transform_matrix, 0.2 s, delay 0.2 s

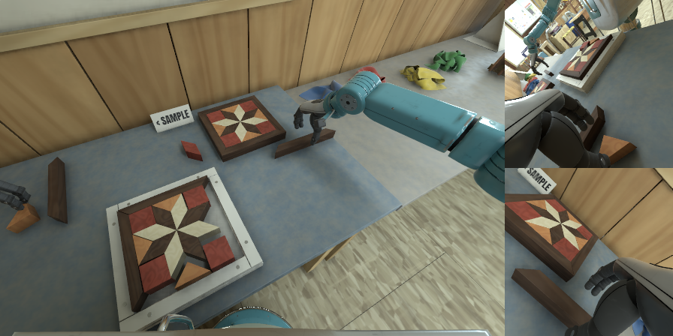R 630 -166 56, 0 0 -100, 91 42 0, 63, tips 15 8 125, 21 86 126, 4 86 126. L 373 558 80, 0 0 -100, -11 99 0, 50, tips 15 -15 124, 21 -79 125, 4 -79 125. Base. Camera 142 0 518, 61 0 -80, 0 -100 0
right matrix: -0.424 0.906 -0.002 0.630 0.906 0.424 0.003 -0.166 0.003 0.000 -1.000 0.056; gripper: 0.063; thumb: 0.015 0.008 0.125; index: 0.021 0.086 0.126; middle: 0.004 0.086 0.126
left matrix: -0.994 -0.109 0.001 0.373 -0.109 0.994 -0.002 0.558 -0.001 -0.002 -1.000 0.080; gripper: 0.050; thumb: 0.015 -0.015 0.124; index: 0.021 -0.079 0.125; middle: 0.004 -0.079 0.125
base: 0.000 0.000 0.000

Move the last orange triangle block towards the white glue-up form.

right matrix: -0.424 0.906 -0.002 0.630 0.906 0.424 0.003 -0.166 0.004 0.000 -1.000 0.056; gripper: 0.064; thumb: 0.015 0.007 0.125
left matrix: -0.999 -0.033 0.002 0.371 -0.033 0.999 -0.001 0.556 -0.002 -0.002 -1.000 0.055
